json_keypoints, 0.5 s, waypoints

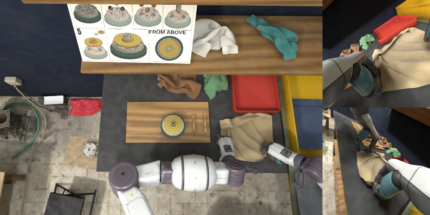R 630 -131 29, 2 3 -100, 58 81 3, 0, tips 22 53 150, 29 71 153, 6 69 152. L 616 93 21, 0 -1 -100, -96 -26 0, 38, tips 21 -29 153, 30 -86 154, 5 -87 155. Base. Camera 458 383 1209, 25 5 -97, 19 -98 0
{"right": {"points": [627.8, -134.6, 149.0, 623.9, -139.6, 28.7, 635.5, -123.3, 29.3], "thumb": [21.8, 53.2, 149.9], "index": [29.3, 71.5, 153.1], "middle": [5.8, 68.7, 152.0]}, "left": {"points": [615.9, 94.1, 140.7, 588.4, 85.8, 20.6, 644.2, 101.1, 20.7], "thumb": [21.4, -28.6, 152.9], "index": [30.1, -86.4, 154.4], "middle": [5.4, -87.3, 154.5]}, "base": [0.0, 0.0, 0.000]}

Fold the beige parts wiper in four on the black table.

{"right": {"points": [632.1, -156.3, 154.9, 628.1, -161.2, 34.7, 639.8, -145.0, 35.3], "thumb": [23.8, 65.1, 146.0], "index": [29.1, 62.2, 149.8], "middle": [5.8, 66.6, 152.2]}, "left": {"points": [615.9, 94.0, 140.4, 588.4, 85.8, 20.4, 644.2, 101.0, 20.5], "thumb": [21.4, -28.7, 152.9], "index": [29.5, -86.5, 154.6], "middle": [5.5, -87.3, 154.5]}}
